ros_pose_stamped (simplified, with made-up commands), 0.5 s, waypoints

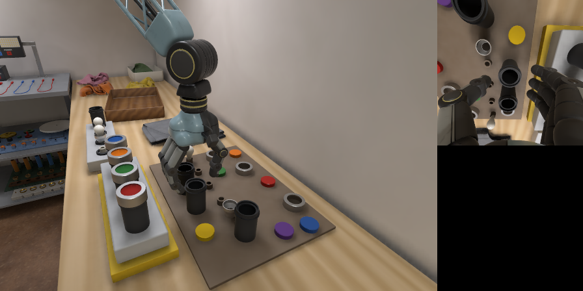R 389 -443 922, 0 1 -100, -54 84 1, 79, tips 0 -52 176, 30 50 178, 0 50 178, -30 50 178. Camera -123 -554 1279, 88 9 -46, 11 -99 2
pose: {position: {x: 0.3886, y: -0.4434, z: 0.9223}, orientation: {x: -0.279, y: 0.960, z: 0.004, w: 0.002}}
gripper: {position: 0.0788}
thumb: {thumb_x: 0.0000, thumb_y: -0.0519, thumb_z: 0.1760}
index: {index_x: 0.0303, index_y: 0.0502, index_z: 0.1780}
middle: {middle_x: 0.0000, middle_y: 0.0502, middle_z: 0.1780}
ring: {ring_x: -0.0303, ring_y: 0.0502, ring_z: 0.1778}

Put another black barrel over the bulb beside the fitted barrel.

pose: {position: {x: 0.3889, y: -0.4437, z: 0.9143}, orientation: {x: -0.278, y: 0.960, z: 0.001, w: 0.001}}
gripper: {position: 0.0775}
thumb: {thumb_x: 0.0000, thumb_y: -0.0506, thumb_z: 0.1760}
index: {index_x: 0.0303, index_y: 0.0487, index_z: 0.1780}
middle: {middle_x: 0.0000, middle_y: 0.0485, middle_z: 0.1780}
ring: {ring_x: -0.0303, ring_y: 0.0487, ring_z: 0.1778}
